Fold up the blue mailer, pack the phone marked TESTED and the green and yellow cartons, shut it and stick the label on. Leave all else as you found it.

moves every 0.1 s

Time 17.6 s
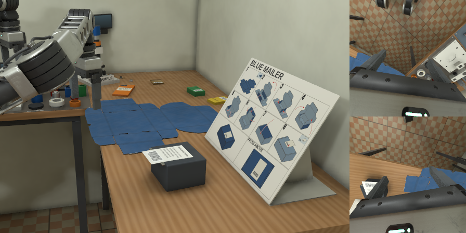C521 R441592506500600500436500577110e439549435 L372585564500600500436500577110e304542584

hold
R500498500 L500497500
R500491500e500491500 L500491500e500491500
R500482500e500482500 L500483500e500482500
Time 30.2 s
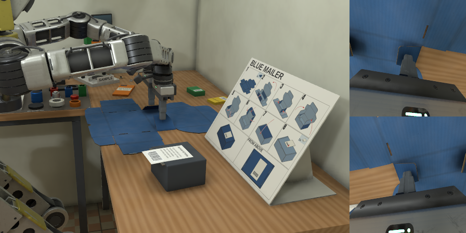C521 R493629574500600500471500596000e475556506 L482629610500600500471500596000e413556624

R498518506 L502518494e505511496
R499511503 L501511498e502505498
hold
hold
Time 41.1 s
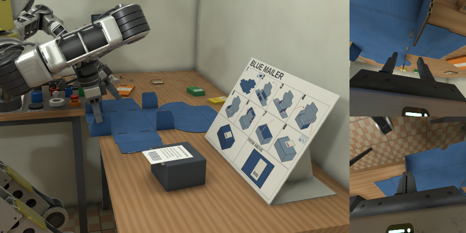C521 R442623551518598505472500596002e473537497 L450620611559579517473500596053e370552651

R503498501498500507500
R507496502496500514500
R509495502495500518500
R508496502494500518500
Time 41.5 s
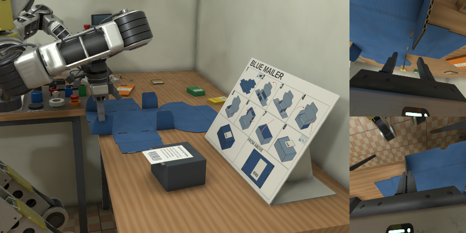C521 R444621551502600501472500596002e476541492 L450620611559579517473500596053e370552651

R508497502494500518500
R508497503494500518500
R509498503495500518500
R509499503495500518500
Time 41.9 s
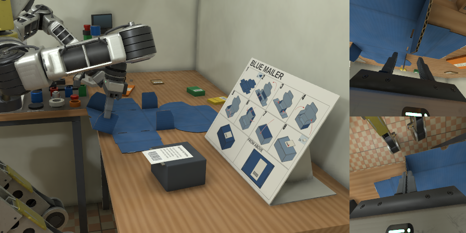C521 R448619553476597493472500596002e478548489 L450620611559579517473500596053e370552651

R509500502494500518500
R509500502494500518500
R508501502494500518500e501517509
R508502503495500518500e500517512
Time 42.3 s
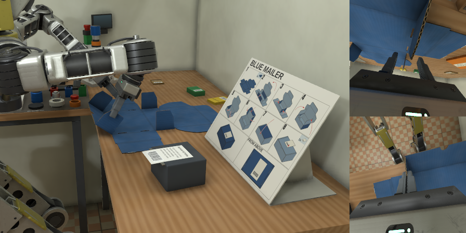C521 R452619553451586486472500596002e479556491 L450620611559579517473500596053e370552651

R509503503494500518500
R510504503495500516500
R512507504 L502503501
R515509505500500498500 L504506502
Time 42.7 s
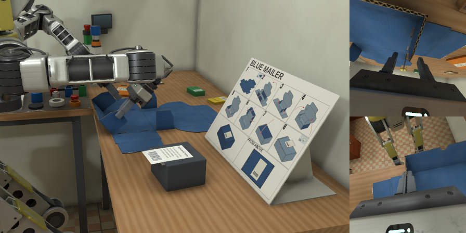C521 R456620555433572481472499596002e479564496 L450620611559579517473500596053e371552651

R517513505502500492500 L506508502
R518518504502501489500 L507509502
R518523504502501489500 L508511502
R516525503501500489500 L508511503
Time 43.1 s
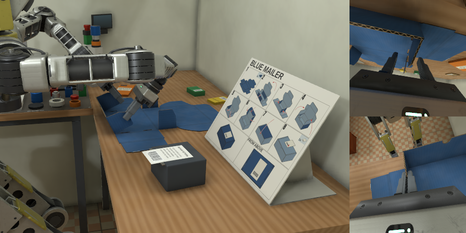C521 R463623557439578484473498596003e478564498 L453624612559579517473500596053e373554651

R513526502501500491500 L509511503
R510526501501500493500 L508511502e510502497
R505520500 L505506501
R500514499
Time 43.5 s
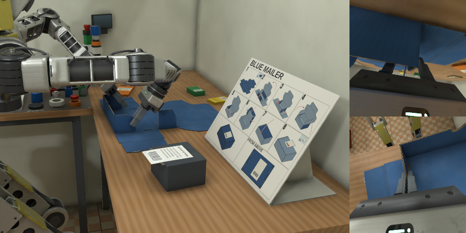C521 R468628558444581485473499596003e478566500 L456628613559579517473500596053e376555650

hold
L500500500
hold
L501501501500499500500
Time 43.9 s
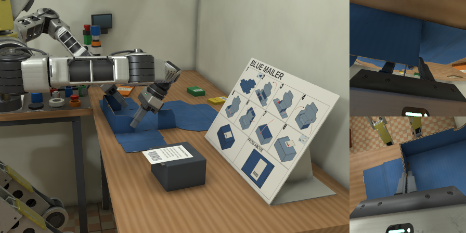C521 R467629558444582485473499596002e478566500 L456628613559579517473500596053e376555650

L503505504500497500500
L505509506500496500500
L506510505
L506508503
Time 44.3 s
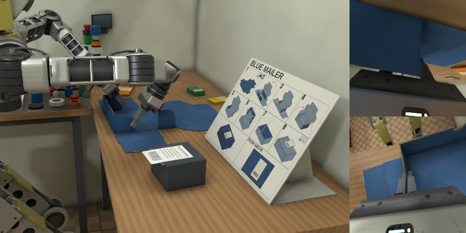C521 R467629558444582485473499596002e478566500 L458631615558579519469500595053e378557650

L504506502
R498508498500499498536 L503504501
hold
hold
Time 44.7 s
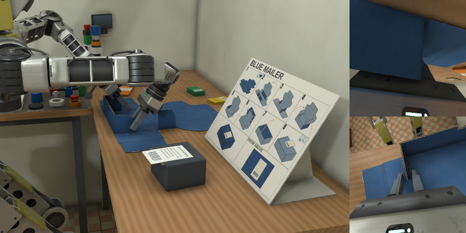C521 R467631558445582484472500596037e478567500 L459632615558579519469500595053e379557649

R501500501
R502497502501500498500 L500504501
R508489505502499493500
R515481507504498487500
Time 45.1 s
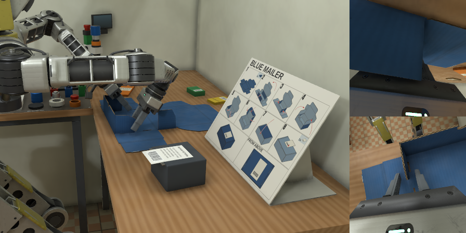C521 R468629558449585485472500596038e478564499 L459632615558579519469500595053e379557649

R519479510505497484500
R521483510505498484500
R523489511505499485500e498482502
R525494510505499485500e498485502
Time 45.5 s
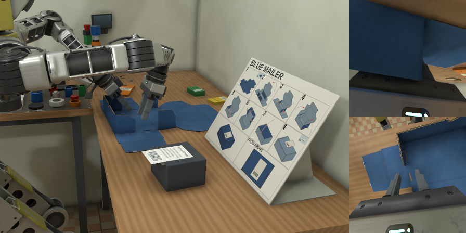C521 R476622562468594490469500595038e478556499 L459632615558579519469500595053e379557649

R529498512505500485500e498491504
R532501512505500486496e498495505
R533503511504500490500
R531503510502500494495
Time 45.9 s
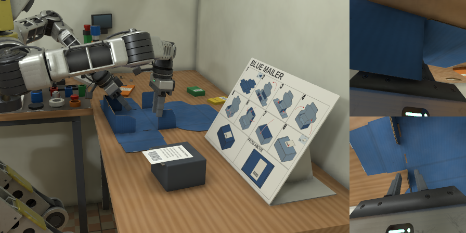C521 R488621567488599496468500595034e477553501 L459632615558579519469500595053e379557649

R529504509
R525503508
R515502504
R505501501
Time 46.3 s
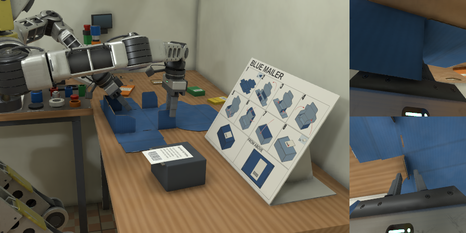C521 R500623570491600497468500595032e475557507 L459632615558579519469500595053e379557649

hold
R501501500500500500468
hold
hold
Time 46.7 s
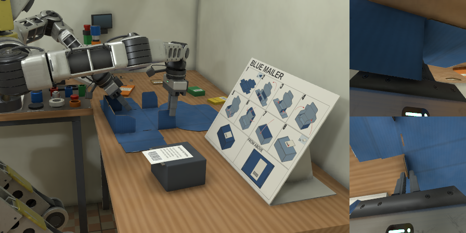C521 R500623570491600497468500595002e475557507 L459632615558579519469500595053e379557649

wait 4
R499500501
R499501501
hold
hold
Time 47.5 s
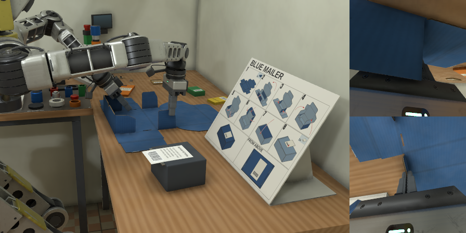C521 R500623570492600497469500595002e475557507 L459632615558579519469500595053e379557649

R497498500503500493500
R494496499505501486500
R492495498506501484500
R492496498506500485500
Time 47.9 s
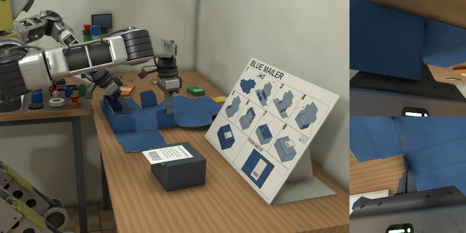C521 R498621569508600502470501595002e476551500 L459632615558579519469500595053e379557649

R492496498506500484500
R491497498506500484500e497479490
R491498498506500484500e496481493
R491498498506499484500
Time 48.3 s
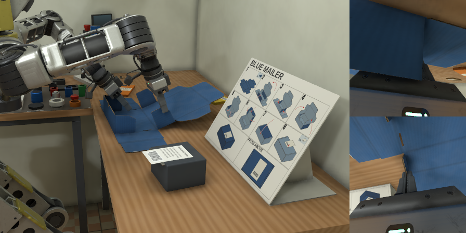C521 R495619568532594510470500595002e475542495 L459632615558579519469500595053e379557649

R490499498505499484500
R490500498505500484500
R490501497505500484500
R490502497506499485500
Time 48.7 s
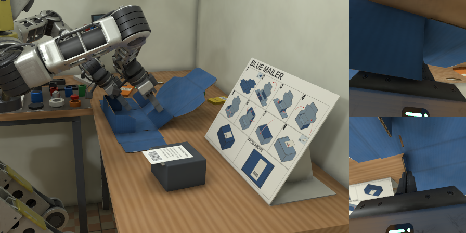C521 R491618567555582517470501595002e473537496 L459632615558579519469500595053e379557649

R491504497505499485500
R490505498504500486500
R486507497502500494500
R483510495500499503500
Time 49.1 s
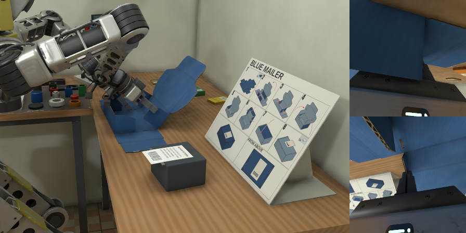C521 R487617566570568522470500595002e472537501 L459632615558579519469500595053e379557649

R479514494498499508500
R478518494496499509500
R479522494495499511500
R481525495496499511500
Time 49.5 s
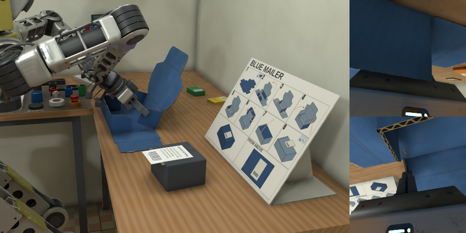C521 R479620563566573521470500596003e472538501 L459632615558579519469500595053e379557649

R484527496497499509500
R488527497497499507500
R494521499
hold
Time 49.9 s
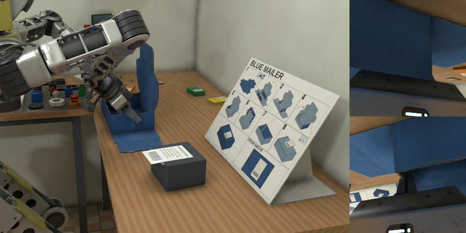C521 R473626562562576519470500595002e473541503 L459632615558579519469500595053e379557649

hold
L500504501500500499460
L500504501500500499460
L500504501500500500462
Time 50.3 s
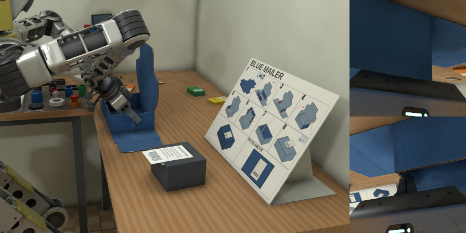C521 R473626562562576519470500595002e473541503 L459632615558579519469500595013e379558649

hold
hold
hold
R501512500499499504530
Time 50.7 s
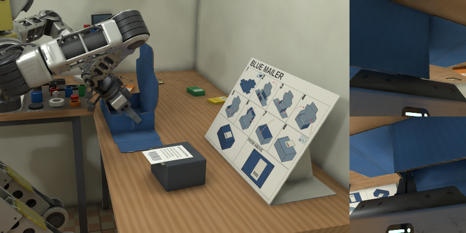C521 R473626562561577519470500595002e473541503 L459632616558579518469500595003e379557649

hold
hold
hold
R499501499498500505500e500495496
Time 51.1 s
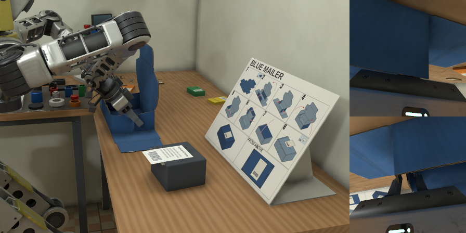C521 R474627562559578519469500595032e473542502 L459632616558579518469500595003e379557649

R499491499495500512500
R501479500494500516500
R501473499495500517500
R502473495496499518496
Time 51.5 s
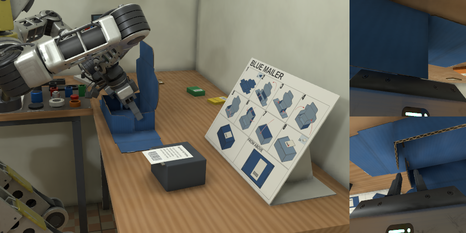C521 R473620561542590513469500595032e473536495 L459632616558579518469500595003e379557649

R504475488497499518500
R509479476500499517489 L500503500499499499500
R514484464504498515500 L500502501496499498500
R517488456507498513491 L500500501494499497500
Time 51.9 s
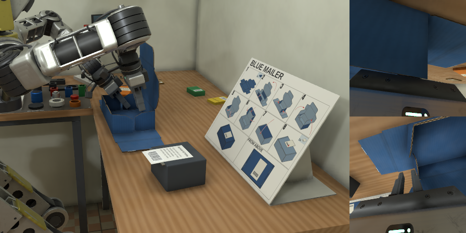C521 R477611551518597515468491594019e475537474 L459632616559579517469503595003e378558650

R518489454507498511500e492515432 L500498501493499497500
R518490454507498511490e486516436 L500497500492500497500
R518492454508499511500 L500496500492500497500
R516505459508499511500 L500496501492500497500
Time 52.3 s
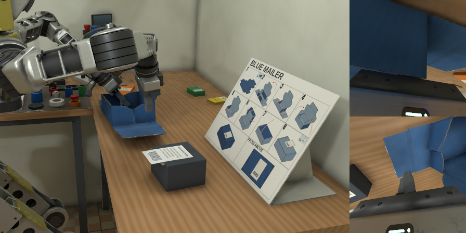C521 R483607534503597525468477592000e469545446 L459631616561578510469513594003e372558651

R513524469507498511500 L500496501492500497500
R508537484505498509500 L500496501494500497500
R502541498503499505500
R497540508501500502500e508509510
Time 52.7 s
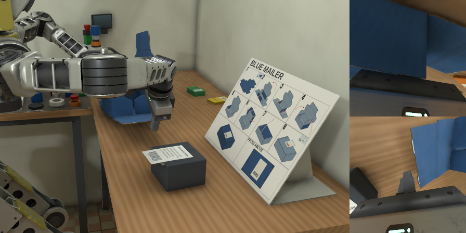C521 R487619524488593535470463588000e467555439 L459629616564577503469522593003e368559652

R495539513e511506516
R496529511
R498514505 L500501500499500500500
hold
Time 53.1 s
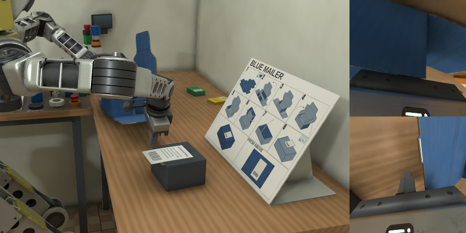C521 R486631528488593535471463588000e470557444 L459629616564577503469522593003e368559652

L500500500
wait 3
R501499500
hold
hold
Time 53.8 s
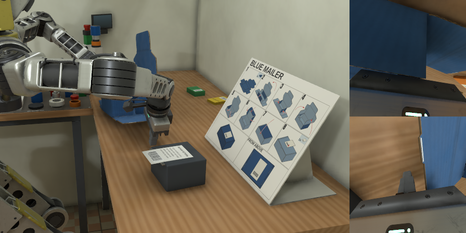C521 R486631528488593535471463588000e470557444 L459629616564577502469522593003e368559652

hold
L500504499506500502500
L501507499511500504500
L501508498514500504500
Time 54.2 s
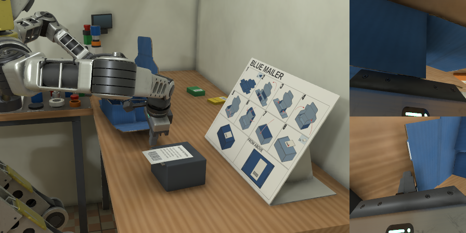C521 R486631528488593535471463588000e470557444 L459631616562578509469514594003e372559651

R499498501 L501507499513500504500
R498485506 L500505499509500503500
R497471512501500499500
R497464519502502495500
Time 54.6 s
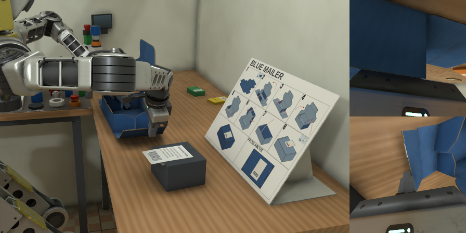C521 R485623531490593536471463588000e470555444 L459632615559579518469501595003e378558650

R497463524504505490500
R496464529505506486500e500478509
R494466532506506485500e502476515 Le504499497
R491472534506506485500
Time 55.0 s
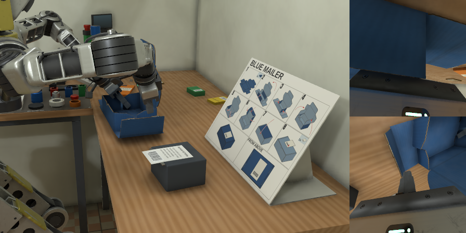C521 R483608543512590542470462588000e471546448 L459632615559579519468501595003e378558650

R488480535506507485500
R487488536505507485500
R488493535505507485513
R490499530504506488500
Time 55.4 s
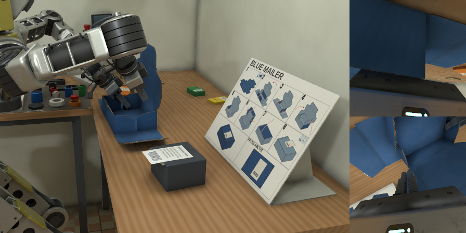C521 R478603558535581546471463588013e474539463 L459632615558579519468500595003e380557649

R492505523504504491536
R495512516503502495500e504502525
R497519509501501498515
R498523506
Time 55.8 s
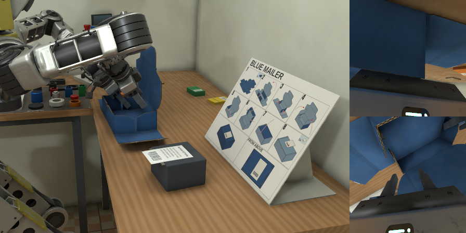C521 R476609564542578547471463588056e476539475 L459632615558579519468500595003e380557649

R498525505
R499524505498500500500
R499521504496500499496
R499519503492500497500
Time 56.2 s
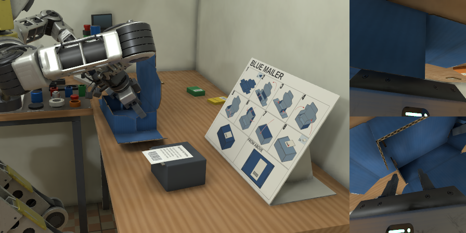C521 R475619566543579544470467590052e478545481 L459632615559579519469500595003e379557649

R500517501488500496491
R501516499486500496500
R501515497485500495490
R501515496484500495500
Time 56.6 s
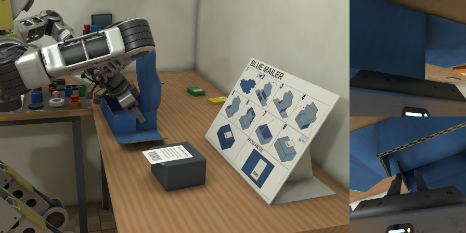C521 R475626565549583527469488594034e477545493 L459632615559579519469500595003e379557649

R502514494485500495494
R503512493491500497500
R503510493e499501503
R502506495
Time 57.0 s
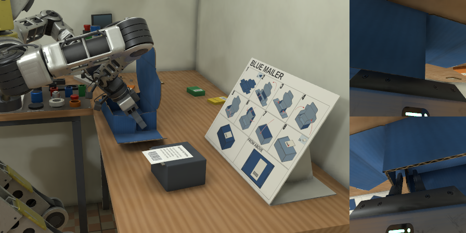C521 R477630563552584517469500595028e475545499 L459632615559579519469500595003e379557649

R500502498500500500472
R500500499
R499499500
R499497501
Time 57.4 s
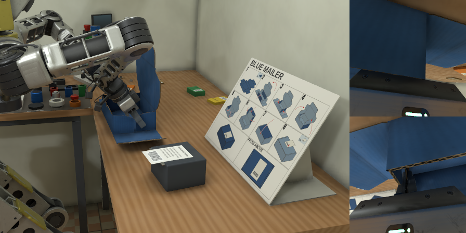C521 R477630562552584517469500595002e475545499 L459632615559579519469500595003e379557649

R499496501
hold
hold
R499498501
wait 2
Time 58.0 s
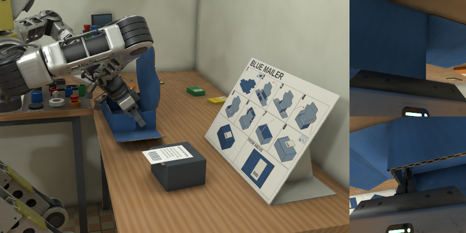C521 R477629562552584516469501595002e475544499 L459632615559579518469501595003e379557649

hold
R499499501501499501530
hold
hold
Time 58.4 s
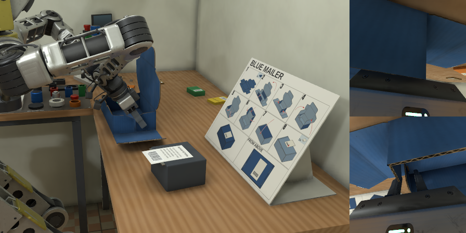C521 R476629562552584517468500595032e475544499 L459632615559579519469500595003e379557649

hold
R501498500500500501500
R498486499497501507500
R495472497495501514500
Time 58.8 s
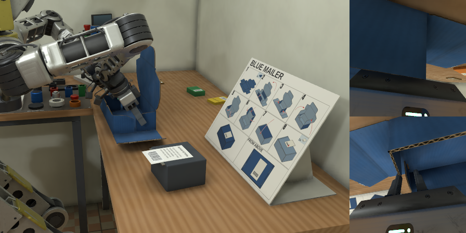C521 R476625562546588515469500595032e475542497 L459632615559579519469500595003e379557649

R495465493495500518497
R497466487497499519489 L499504501499499500500
R505473474500498518500 L499503501496499499500
R512481462504498515491 L499501502492499497500
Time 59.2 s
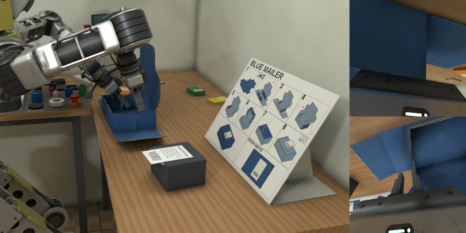C521 R476612553521597514468494594012e475538481 L459632616559579517469504595003e378557650

R517486454507498513500 L499500501491500497500
R518488452508498512494 L499498501491500497500
R519489452508499512500e484517435 L500496501491500497500
R518494453508499512495 L500495501490500497500
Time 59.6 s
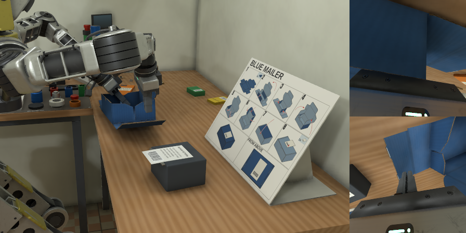C521 R484606533503596526468476592000e471545451 L459630616563578506469517594003e372559651

R516510461508498512500 L500495501490500497500
R512529471507498512500 L500495501491499497500
R506540487505499508500
R500542501502499504500 L500499500498500499500
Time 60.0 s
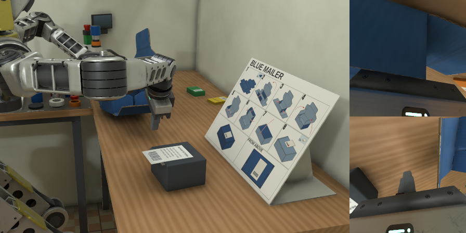C521 R487616523489593535471463588000e466555438 L459629616565576499469527591003e367559652

R497541510
R496537513500500500500e510505515
R497523509e506502509
L500500500
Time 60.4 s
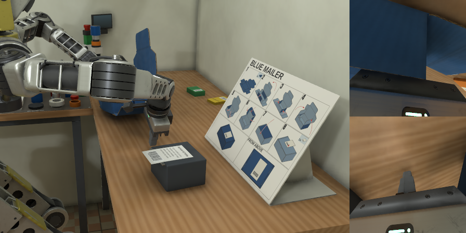C521 R486631527488593535471463588000e470558443 L459629616565576499470527591003e367559653

hold
hold
L500504499506500502500
L500508499514500505500
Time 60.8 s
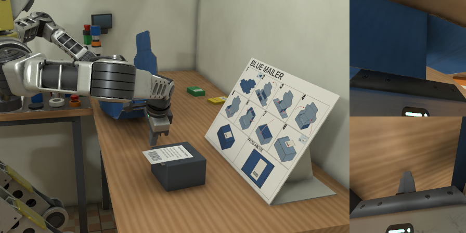C521 R486631527488593535471463588000e470558443 L459630616564577504469521593003e368559652

L501509498517500506500
R500498501 L501508498516500506500
R498485506 L500504499510500503500
R496471513500500499500
